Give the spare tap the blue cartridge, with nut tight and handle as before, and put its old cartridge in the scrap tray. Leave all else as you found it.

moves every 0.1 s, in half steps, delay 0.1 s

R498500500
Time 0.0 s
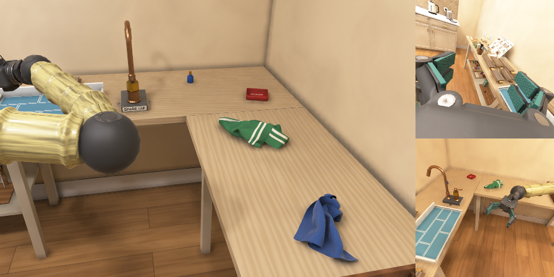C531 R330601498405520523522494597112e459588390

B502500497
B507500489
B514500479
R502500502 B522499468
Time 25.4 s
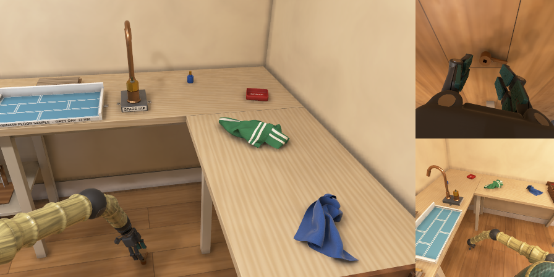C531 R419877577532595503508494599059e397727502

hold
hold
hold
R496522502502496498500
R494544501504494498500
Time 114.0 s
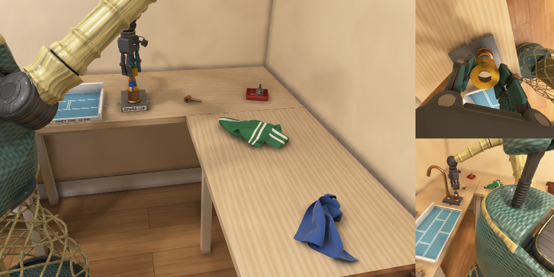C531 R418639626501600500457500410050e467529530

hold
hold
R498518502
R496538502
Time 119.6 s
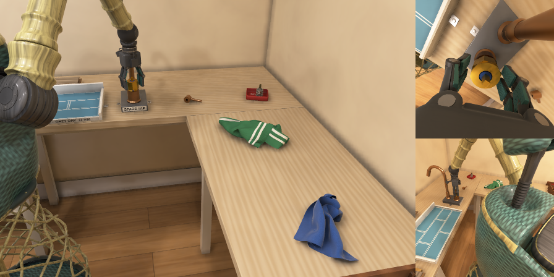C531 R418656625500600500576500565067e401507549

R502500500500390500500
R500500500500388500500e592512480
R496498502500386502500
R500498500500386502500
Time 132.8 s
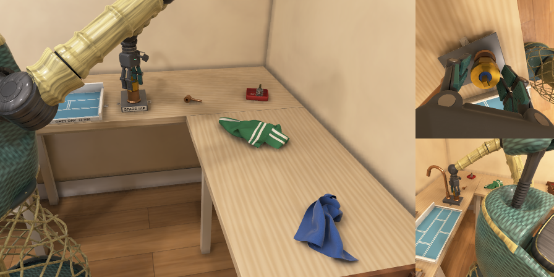C531 R418656626500600500476500403066e472541535

R498500500500392500500e531540495
R500500500500394500460
R500500500500424500460
R500500500500468500460
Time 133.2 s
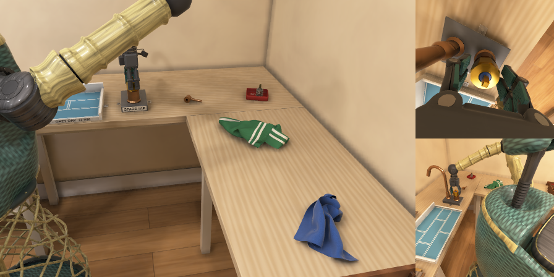C531 R418655626500600500545500411064e477547534

R498500500500494500490
R498500500500502500490
R498500500500534500490e496494502
R498500500500576500500
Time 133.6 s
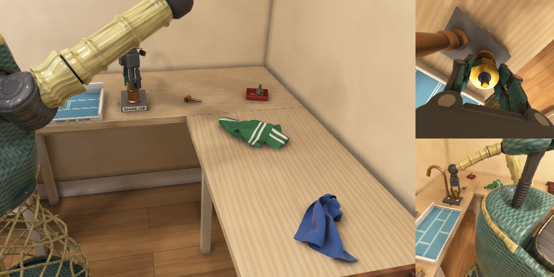C531 R418655626500600500554500416051e477548534

R498500500500600500500e476468504
R498500500500608498500
R498500500500608498500e467462507
R498502500500608498500
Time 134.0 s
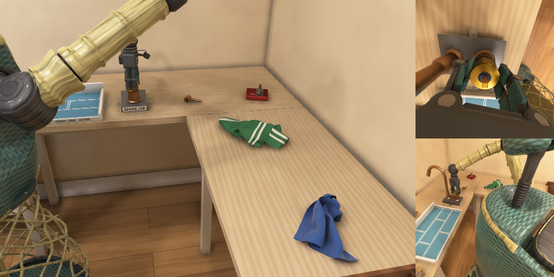C531 R418655626500600500482500402051e471540535

R498502500500608500500
R498502502500610498500e455456510
R498502502500612498500
R498502502500612498500
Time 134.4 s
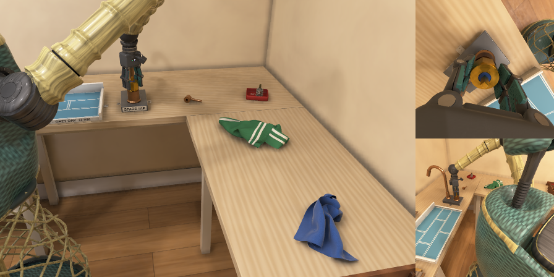C531 R418656626500600500422500438051e465533536

R498502502500614498500e437452515
R498502502500614498500
R500502502500612498500
R500502502498614498500e422456520
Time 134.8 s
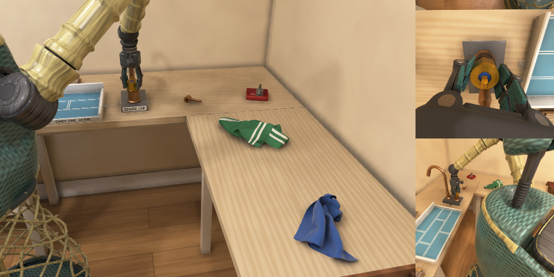C531 R418656626499600500402499519051e452523539

R500502502498614498500
R500502502498614498500e412464521
R500502502498612498500
R500502502498612498500e408472522
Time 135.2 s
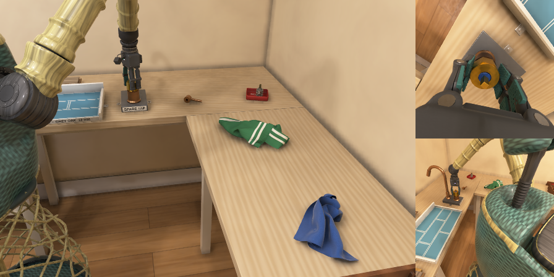C531 R418656626499600500450499587050e435514542

R500502502498614498500
R500502502498614498500e406482524
R500502500498612498500
R500502500498612498500e408494522
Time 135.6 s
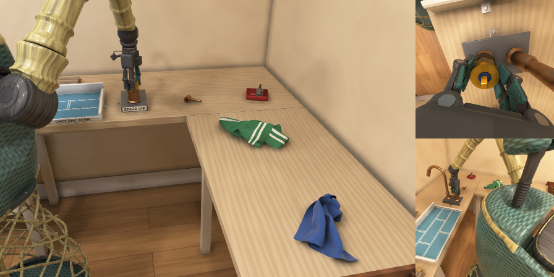C531 R418656626499600501542499591050e411508547

R500502500498592500500
R500502500498548500500
hold
R500502500
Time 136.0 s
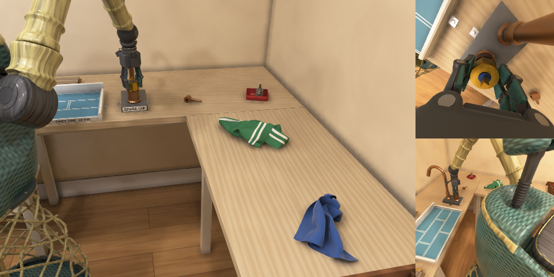C531 R418656626500600500582500557050e401507549

hold
R500502500498500500515
hold
hold
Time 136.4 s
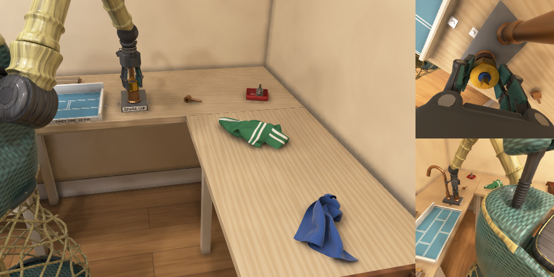C531 R418656626500600500583500556065e401508550

hold
R498500500500478500500
R498500500500434500500
R500500500500398500500e582504481
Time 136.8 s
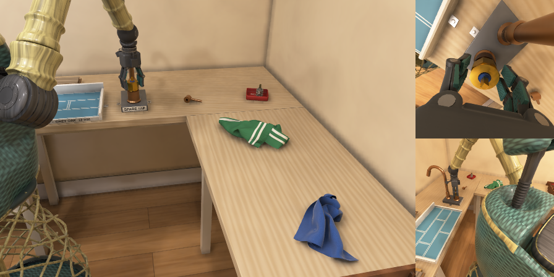C531 R418656626500600500579500562066e402508549

R502500498500386502500
R502500498500388502500
R500498500500388500500e588520481
R498498502500386500500
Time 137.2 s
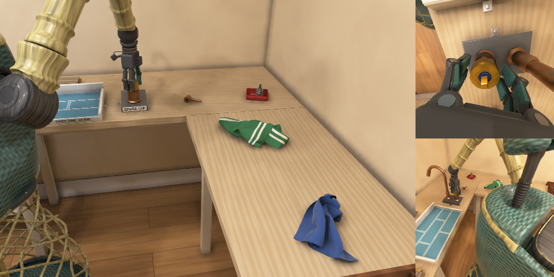C531 R418656626500600500510500599066e420510545

R500500500500388500500
R500500500500390502500e586536483
R498500500500388502500
R500500500500388500500e580544483
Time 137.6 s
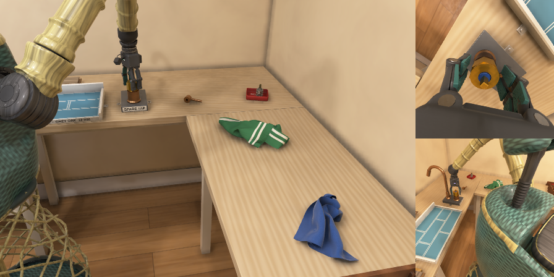C531 R418656626500600500431500573066e439516542

R500500498500386500500
R500500500500388500500e569548486
R498500500500388500500
R498500500500388500500e561550491
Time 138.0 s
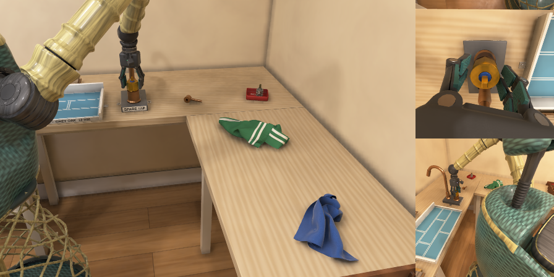C531 R418656626500600500401500485066e459528537

R498500500500388502500
R500500500498388502500
R500500500500390500500e541546493
R498500500500392500500
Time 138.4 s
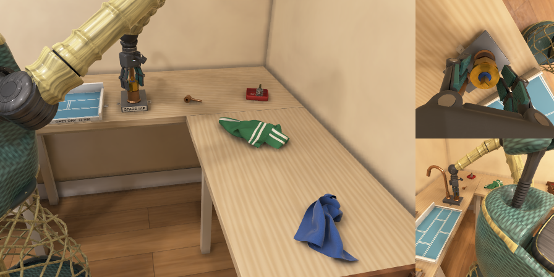C531 R418656626500600500438500422066e467536536

R498500500500392500500e535544493
R500500500500394502500
R500500500500394502500e531538493
R500498500500402500460
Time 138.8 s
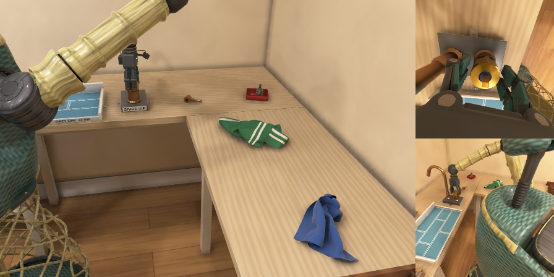C531 R418656626500600500524500403066e477547534

R498500500500442500460
R498500500500482500460
R498500500500498500460
R498500500500510500490e502502500
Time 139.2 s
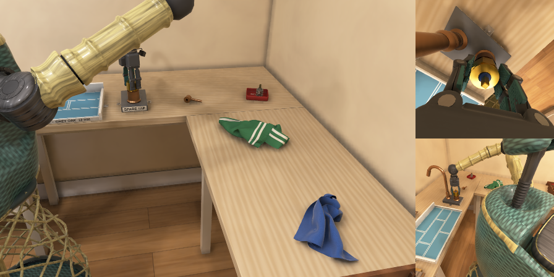C531 R418656626500600500557500418051e478549534

R498500500500550500490e492490501
R498500500500590500490
R498500500500606500500e474464504
R498500500500606498500
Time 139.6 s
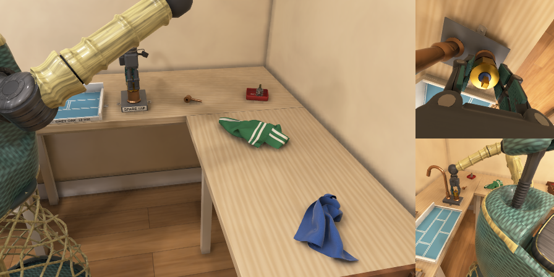C531 R418656626500600500524500403051e476546534

R498500500500606498500e467460507
R498502500500610498500
R498502500500610498500e459456509
R498502500500610498500
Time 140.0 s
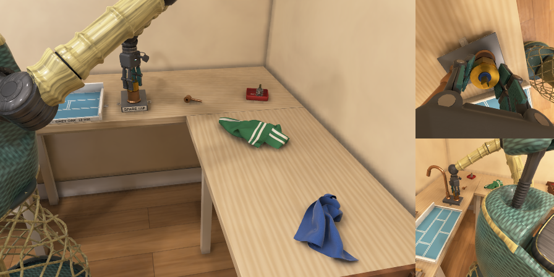C531 R418656626500600500446500416051e469537536

R498502500500612498500e447452512
R498502502500614498500
R498502502498614498500e437452515
R498502502498612498500
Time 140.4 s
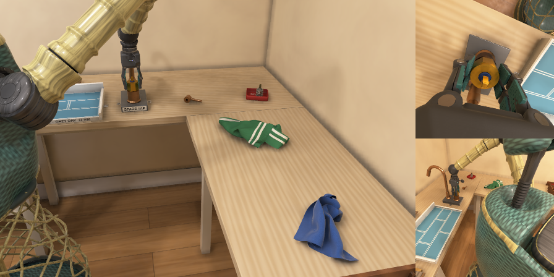C531 R418656626499600500401499485051e458527537

R498502502500614498500e424454518
R498502502500612498500
R498502502498612498500
R500502502498614498500e412464521
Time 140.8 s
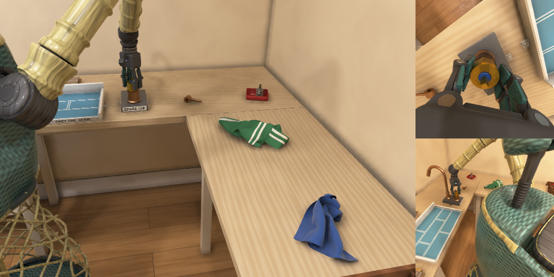C531 R418656626499600500423499564050e443518540

R498502502498612498500
R498502502498612498500e410474523
R498502502498614498500
R498502502498614498500
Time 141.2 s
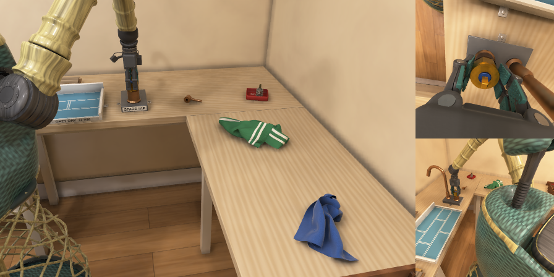C531 R418656626499600501499499600050e425511544

R498502500498614500500e408488524
R498502500498608500500
R500502500498574500500e443500515
R498502500498530500500
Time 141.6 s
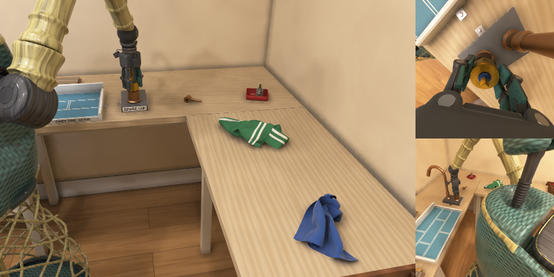C531 R418656626500600501579500562050e403507549

hold
hold
R500502500498498500515
hold
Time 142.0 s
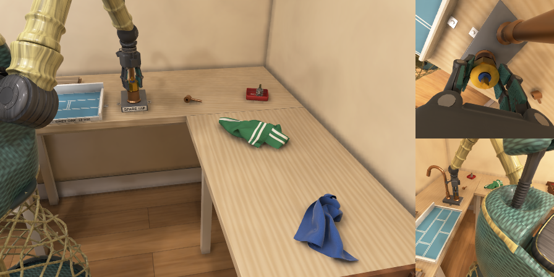C531 R418656626500600500583500556050e402508549

hold
hold
R498500500500484500500
R498500500500444500500
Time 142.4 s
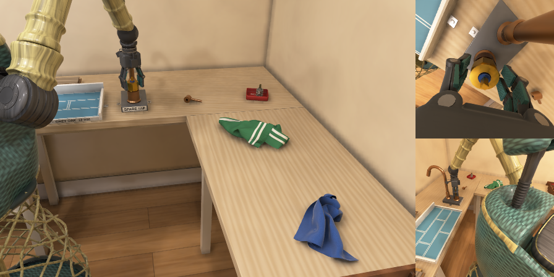C531 R418657626500600500582500558066e403508549

R500500500500410500500e576504482
R502500500500398500500
R502498500500396502500
R498498500500396502500e584518481
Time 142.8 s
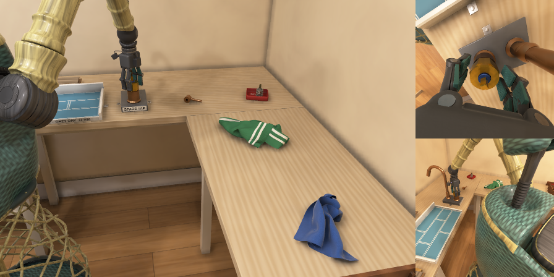C531 R418657626501600500538500592066e415509547

R498500500500398500500
R500500500500398500500e582526483
R500498500500398500500
R502500498500396500500
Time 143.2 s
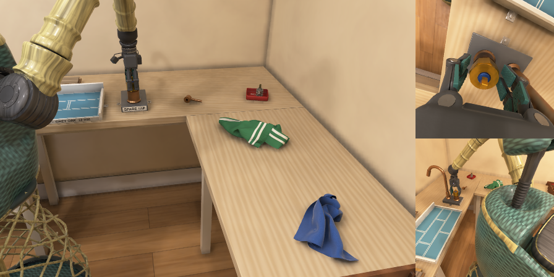C531 R418656626500600500461500592066e433513543

R500500500500396500500e578540484
R498500500498398502500
R500500500498414502460
R500500500500454500460
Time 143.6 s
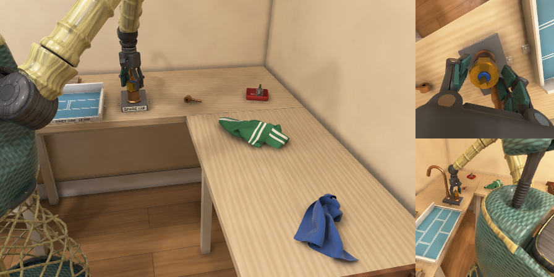C531 R418656626500600500407500538066e449521540

R498498500500486500460
R496500500500498500460
R498500498500502500490
R498500498500502500490
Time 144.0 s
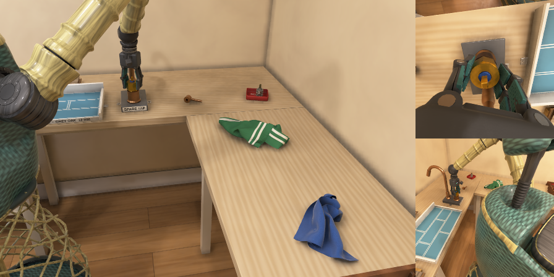C531 R418656626500600500401500517050e453524539

R498500498500520500490e492494501
R498500498500564500500
R498500498500600500500e437462513
R498500498500616498500
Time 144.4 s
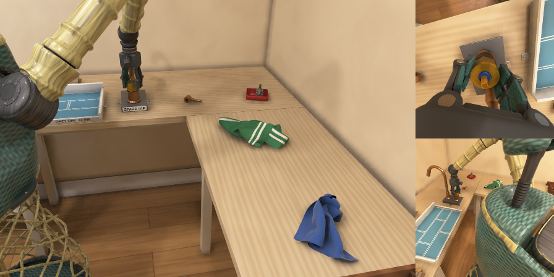C531 R418656626500600500411500547050e446519540

R498500500500618498500e416460519
R498500500500620498500
R498502500500618498500
R498502500500616498500e406474520
